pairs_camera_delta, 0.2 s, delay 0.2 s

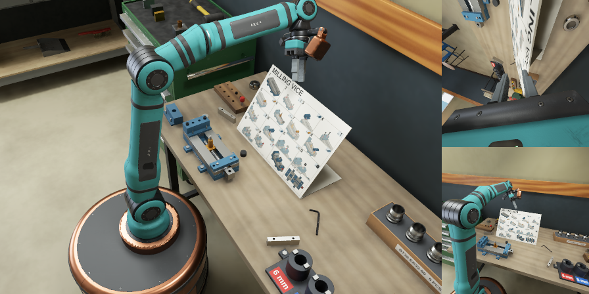R 266 -237 1273, -2 99 12, 70 -7 71, 28. Camera 1842, 1 -72 -70

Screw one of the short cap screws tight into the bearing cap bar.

position x=-94 y=-59 z=+64 rotation rx=+16.8 ry=-26.2 rz=-18.4
